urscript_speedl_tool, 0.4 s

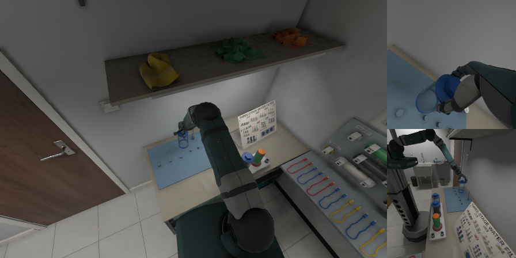R -79 849 699, 0 100 0, -32 0 95, 72, tips 15 5 125, 24 92 126, 6 92 126. Base. Head -10 49. Camera 1077, 0 75 66, 100 0 0

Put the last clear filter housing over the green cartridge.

speedl(in_tool([-0.213, -0.100, -0.069, -0.01, 0.02, 0.34]), a=5)
rq_move(103)
set_thumb([0.000, 0.000, 0.000])
set_index([0.000, 0.000, 0.000])
set_middle([0.000, 0.000, 0.000])
set_base([0.000, 0.000, 0.000])
set_head([0.00, 0.00])
